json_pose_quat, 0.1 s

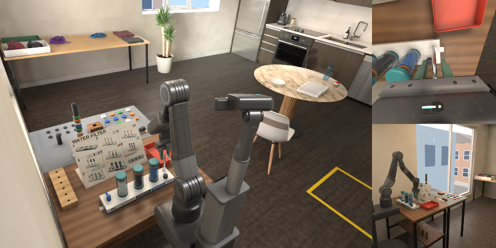R 418 -80 166, -5 0 -100, 5 -100 0, 34. Base. Camera -510 480 1141, 66 -50 -56, -55 -83 8
{"arm": {"position": [0.418, -0.080, 0.166], "rotation": [0.001, 0.999, 0.027, -0.025], "gripper": 0.034}, "base": [0.000, 0.000, 0.000]}

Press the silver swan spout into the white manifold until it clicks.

{"arm": {"position": [0.419, -0.080, 0.224]}}
